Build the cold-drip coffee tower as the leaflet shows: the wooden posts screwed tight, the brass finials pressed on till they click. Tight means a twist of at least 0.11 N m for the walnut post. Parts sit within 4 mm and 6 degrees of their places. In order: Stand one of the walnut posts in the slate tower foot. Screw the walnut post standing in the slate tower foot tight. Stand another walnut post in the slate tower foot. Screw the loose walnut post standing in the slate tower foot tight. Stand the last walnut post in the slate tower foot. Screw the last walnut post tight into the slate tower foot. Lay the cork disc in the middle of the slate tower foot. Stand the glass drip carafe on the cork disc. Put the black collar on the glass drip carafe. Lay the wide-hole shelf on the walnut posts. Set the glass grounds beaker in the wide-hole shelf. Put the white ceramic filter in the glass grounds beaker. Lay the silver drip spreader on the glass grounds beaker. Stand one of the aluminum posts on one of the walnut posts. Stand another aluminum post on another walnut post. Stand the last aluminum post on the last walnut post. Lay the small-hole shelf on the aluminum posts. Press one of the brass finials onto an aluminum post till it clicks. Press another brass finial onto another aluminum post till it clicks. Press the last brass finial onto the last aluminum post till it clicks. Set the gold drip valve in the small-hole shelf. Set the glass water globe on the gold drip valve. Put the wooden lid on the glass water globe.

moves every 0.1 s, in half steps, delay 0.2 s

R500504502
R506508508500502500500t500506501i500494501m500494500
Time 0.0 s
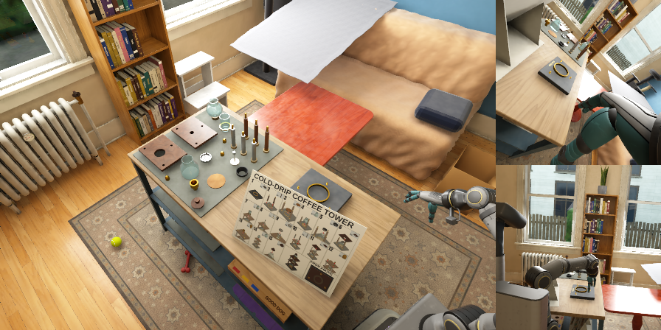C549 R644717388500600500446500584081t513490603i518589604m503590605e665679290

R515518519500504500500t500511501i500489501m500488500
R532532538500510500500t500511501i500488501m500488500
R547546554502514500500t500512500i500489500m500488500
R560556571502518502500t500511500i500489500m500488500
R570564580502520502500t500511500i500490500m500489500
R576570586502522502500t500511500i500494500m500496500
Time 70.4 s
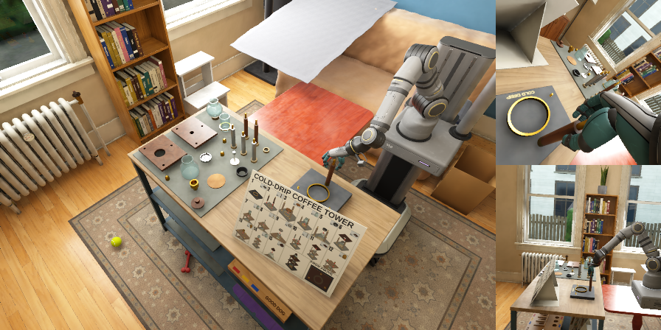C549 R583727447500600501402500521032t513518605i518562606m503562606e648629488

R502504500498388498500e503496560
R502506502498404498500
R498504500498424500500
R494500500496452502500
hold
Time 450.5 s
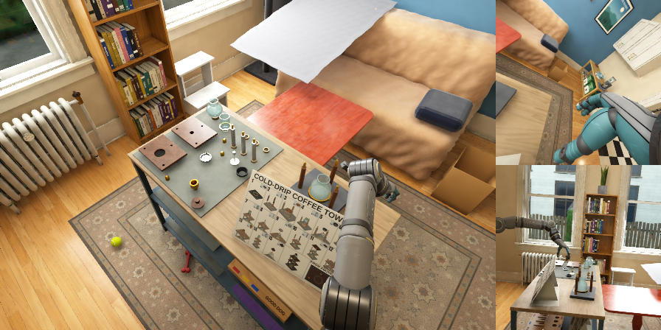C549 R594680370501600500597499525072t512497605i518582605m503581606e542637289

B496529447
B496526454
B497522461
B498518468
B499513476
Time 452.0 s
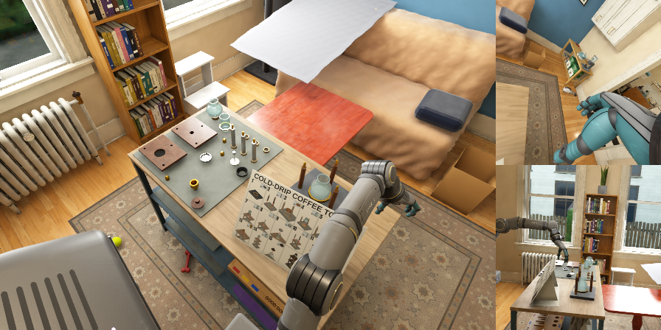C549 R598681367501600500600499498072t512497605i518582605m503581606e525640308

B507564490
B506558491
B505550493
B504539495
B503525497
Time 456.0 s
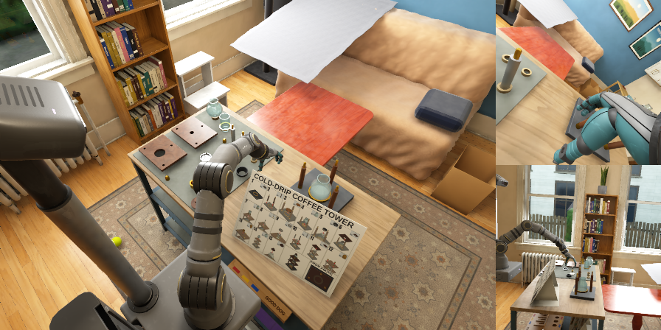C549 R513727450500600500582500557072t512497605i518582605m503581606e474647366

R407586565502466502500
R413580562502468502500
R423570552500472500500
R442554541500478500500
R459538528502484500500
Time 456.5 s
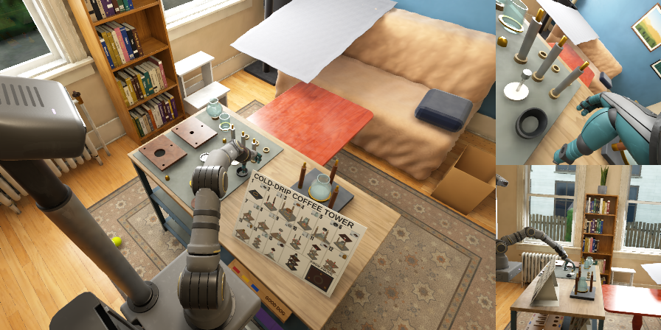C549 R495744463500600500567500575072t512497605i518582605m503581606e470662373

R479522515
hold
hold
hold
hold
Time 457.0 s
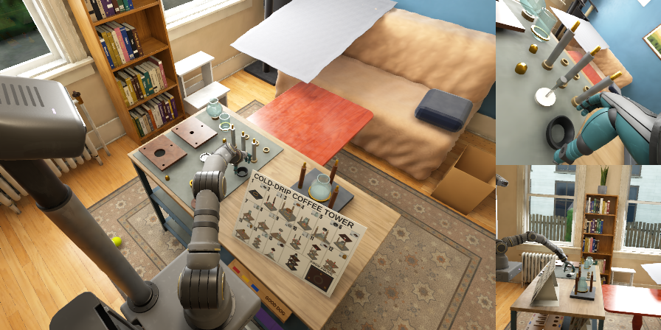C549 R488750467500600500560500580072t512497605i518582605m503581606e469667375

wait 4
R502502500
hold
hold
R500500500
hold
hold
hold
R502514500
R502528500
R504542500
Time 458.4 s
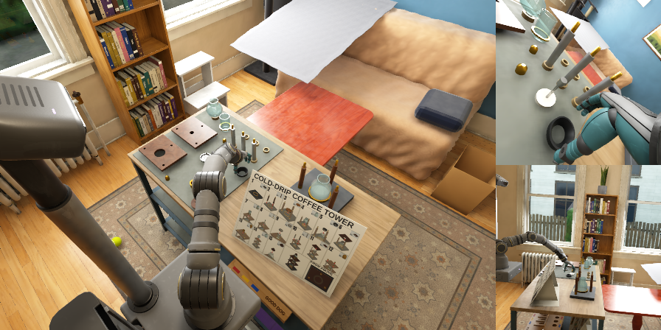C549 R488750468500600500560500580072t512497605i518582605m503581606e469667375

R504546500
R504542500
R502532500500502500500
R500522500
hold
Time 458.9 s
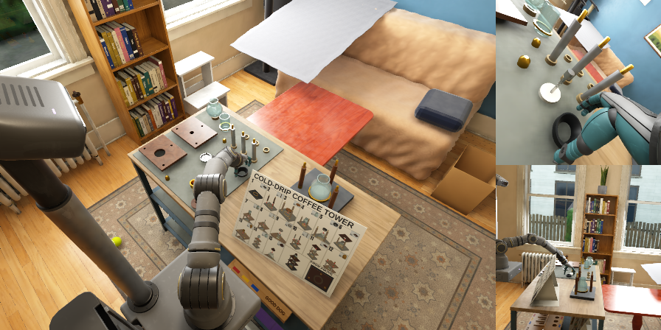C549 R488757468500600500560500580072t512497605i518582605m503581606e469673377

hold
R502502498
hold
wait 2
Rt500501500i499497500m500498500
Rt500504500i499495500m500496500
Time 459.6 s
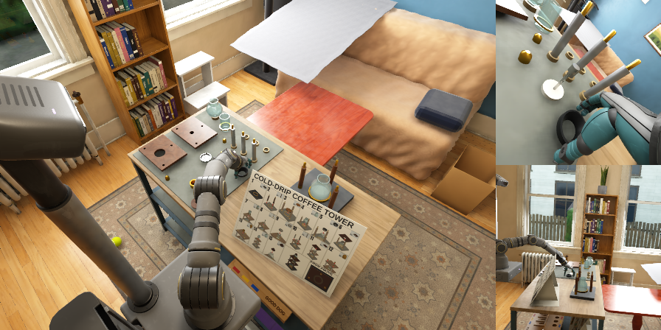C549 R488759468500600500561500580071t512497605i518581605m503581606e469674377

Ri500495500m500496500
Ri500495500m500496500
Rt500503500i500495500m500495500
Rt500503500i500495500m500495500
Ri500495500m500495500
Rt500503500i500495500m500495500
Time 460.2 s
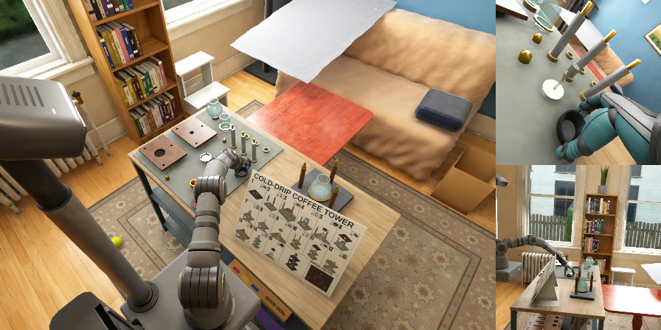C549 R488759468500600500561500580059t513502605i518573605m503574606e469674377

Ri500495500m500495500
Rt500503500i500495500m500495500
Rt500498500i500501500m500495500
Ri500501500m500494500
Rt500503500i500498500m500499500
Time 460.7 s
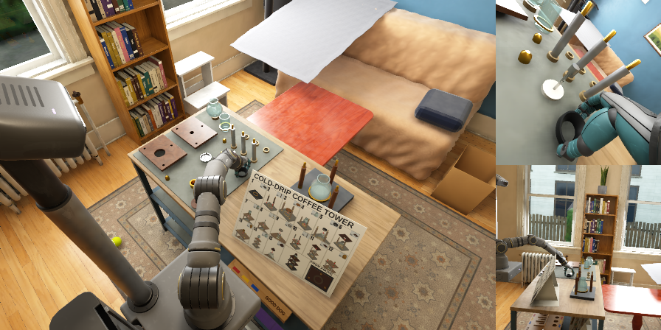C549 R488759468500600500561500580052t513504605i518568605m503567606e469674377

Rt500509500i500494500m500500499
hold
Rm500498499
R502498500m500497500
R502480498
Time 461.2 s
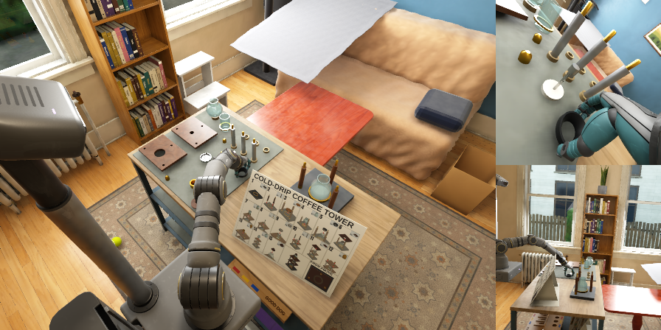C549 R488759468500600500561500580050t512504605i518567606m503567605e469674377

R508458494
R525432483
R546414470
R566404457
R581400446500502500500
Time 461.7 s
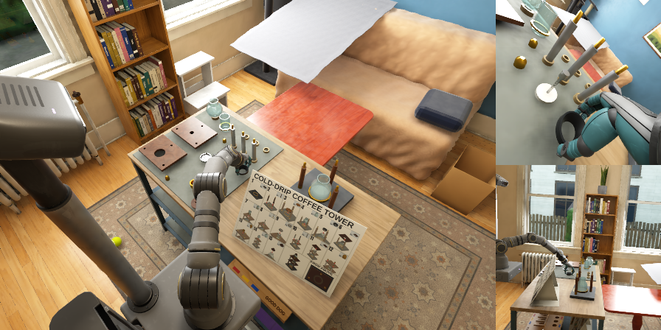C549 R491750466500600500561500580050t512504605i518567606m503567606e470666375

R589400440
R591400439498504500500
R591400437
R593400439
R597404437498502500500
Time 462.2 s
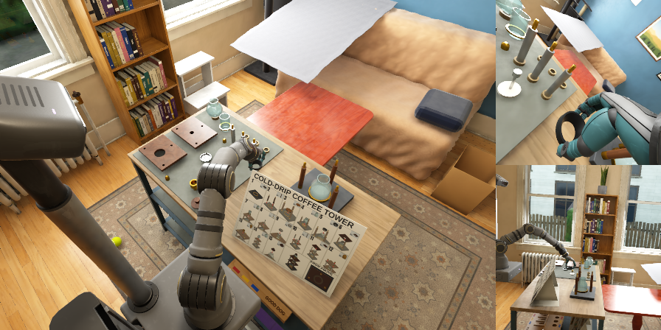C549 R508730455500600500562499579050t512504605i518567606m503567606e478647365

R601410439500502500500
R609422441500504500500
R619434444
R631452447
R639470451500502500500
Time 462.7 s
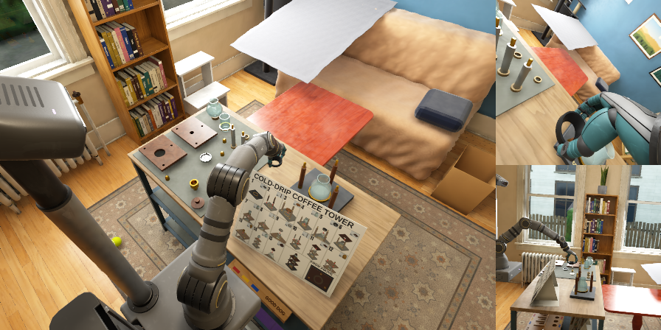C549 R528712444501600500563500578050t512504605i518567606m503567606e487637353

R642486455500504500500
R642502461500506500500
R639528475500508500500
R631552487500512500500
R612576498500512500500
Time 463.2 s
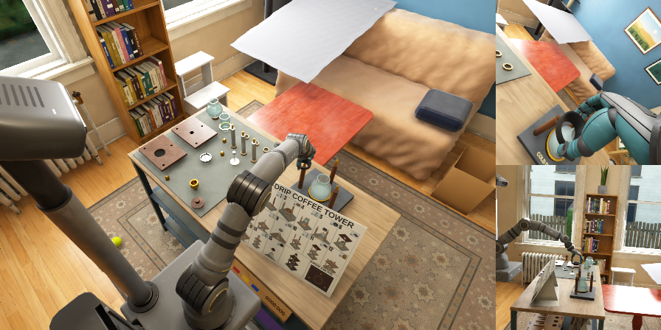C549 R555709435500600500565500576050t512504605i518567606m503567606e501641350

R590586503500512500500
R558582503
R532566502502506498500
R512542501
R502522500
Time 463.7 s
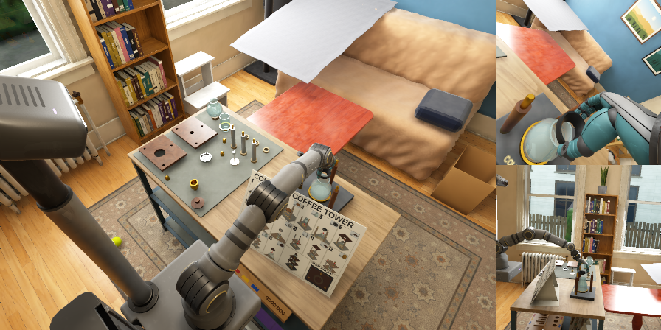C549 R572724435500600499570501571050t512504605i518567606m503567606e510657355

hold
hold
hold
Rt501507500i499495499
hold
hold
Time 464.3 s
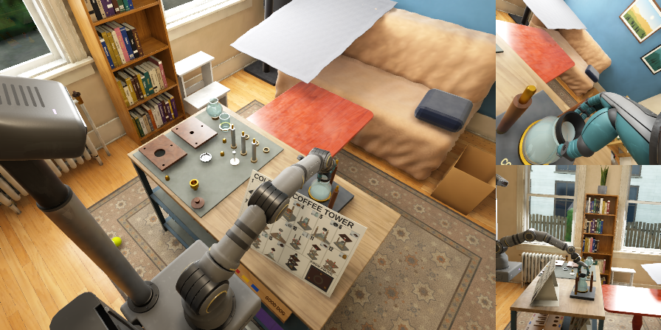C549 R572726436500600500571499571050t512504605i518567606m503567606e510658355

hold
R502504500
R502508502
R502512504
R502516502
